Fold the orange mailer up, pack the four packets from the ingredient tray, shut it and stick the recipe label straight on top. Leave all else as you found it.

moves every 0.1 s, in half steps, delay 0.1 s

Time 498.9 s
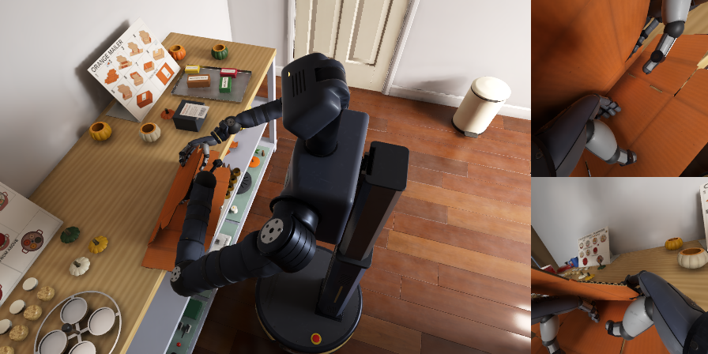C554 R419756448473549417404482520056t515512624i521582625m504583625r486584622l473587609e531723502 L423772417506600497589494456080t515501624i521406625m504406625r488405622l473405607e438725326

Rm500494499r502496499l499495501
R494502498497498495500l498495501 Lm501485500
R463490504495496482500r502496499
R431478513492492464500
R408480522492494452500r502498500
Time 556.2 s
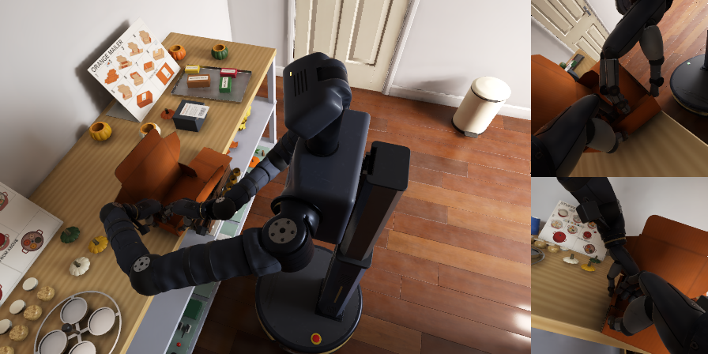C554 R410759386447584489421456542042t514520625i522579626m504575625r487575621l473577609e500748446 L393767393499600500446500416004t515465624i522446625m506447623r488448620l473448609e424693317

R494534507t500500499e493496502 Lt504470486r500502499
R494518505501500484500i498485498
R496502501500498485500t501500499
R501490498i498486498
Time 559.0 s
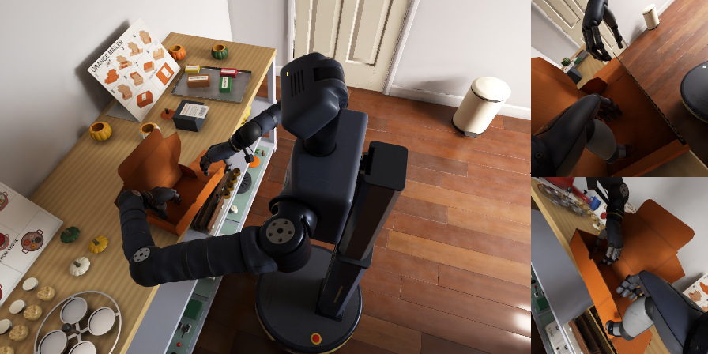C554 R443757441476597495405476479055t515512624i521582625m504581625r487583621l473584610e535718505 L402770407500600500454500411054t515488624i521418626m504418625r488418621l472416609e423694323

L500522500
L501522498
hold
L499522498i500498500m501499500
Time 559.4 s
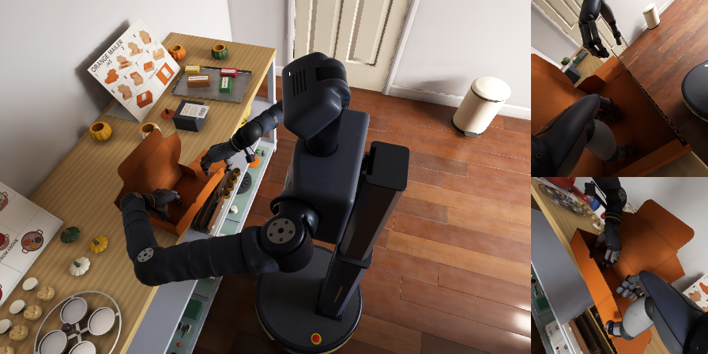C554 R443757441476597495405475479055t515512624i521582625m504581625r487583621l473584610e535718505 L402772407500600501454501411054t515488624i521420625m504419625r488418621l472416609e424696324

hold
Lt499499501i499497500m500498501
hold
hold
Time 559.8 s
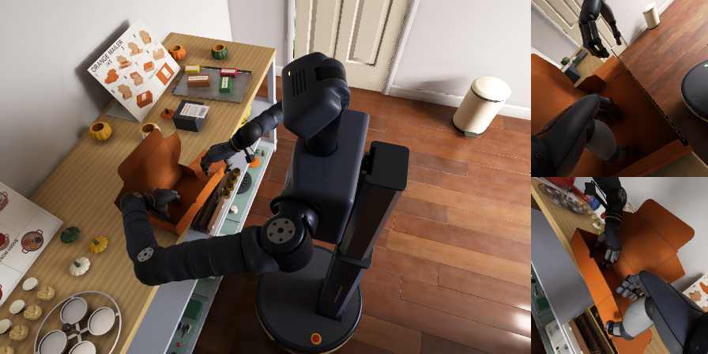C554 R443757441476597495405475479055t515512624i521582625m504581625r487583621l473584610e535718505 L402772408500600501454501411054t516489624i522420625m504419625r488418621l472416609e424696324

R493502502 Li500497501
hold
Lm500497500
R496502501 Lt498499500m500497500
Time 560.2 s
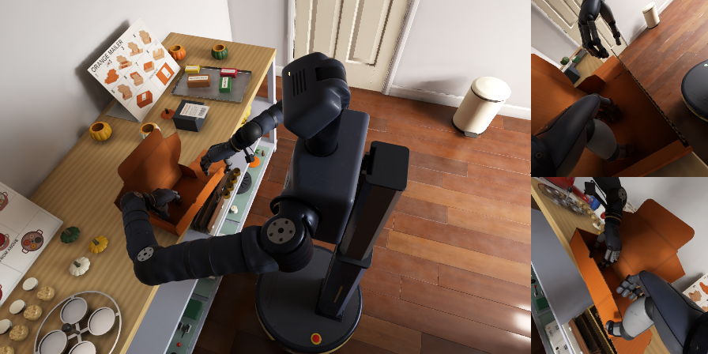C554 R443757441476597495405475479055t515512624i521582625m504581625r487583621l473584610e535718505 L402772408500600501454500411055t516489625i521419626m504419625r488418621l472416609e424696324

hold
R495510503 Li500496500m500501500
R490532505500498500500
R484542510
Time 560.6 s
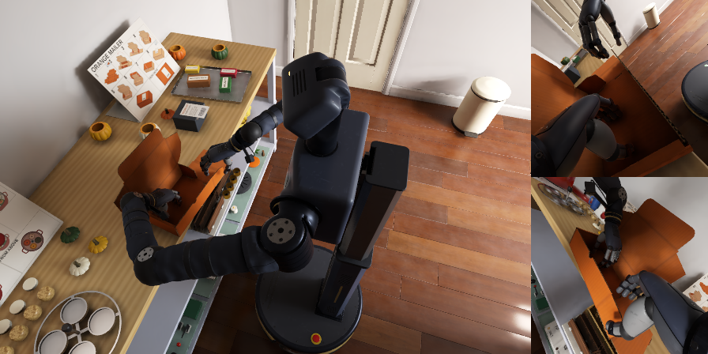C554 R442758441476597495405475479055t515512624i521582625m504581625r487583621l473584610e535719505 L402772408500600501454500411056t516488625i521419626m504416625r488418621l472416609e424696324

R478526512
R471510514501496498500 Lt497499500i500496500m500502500
R460504515502484492500
R452502513503474490500
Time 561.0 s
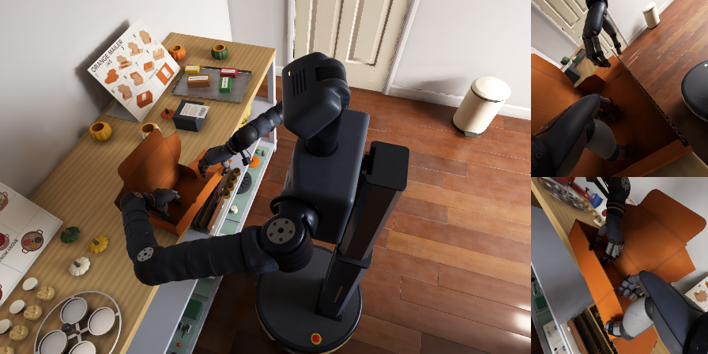C554 R438764443477597494406476477055t515512624i521582625m504581625r487583621l473584610e533720504 L402772408500600501454500411055t516488625i521419625m504417625r488418621l472416609e424696324

R449502503503468490500 Lt497499499
R448502493503466490500t499502500
R451500483504462493500 Li500495500
R456500474503462497500
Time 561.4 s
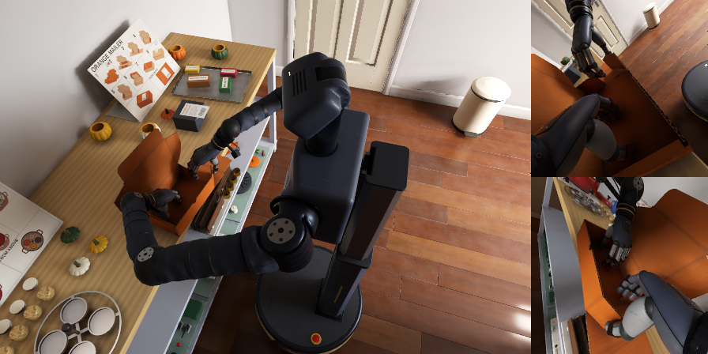C554 R429764443485599493412484455057t515510624i521582625m505582625r487582621l473584610e520714506 L402772408500600501454501411055t515489624i520419625m504418625r488418621l472416609e424696324

R463500464501466498500t500504500
R471500458498472499500
R478500454494478500500 Lt497498501i501495501
R487500452490482499500
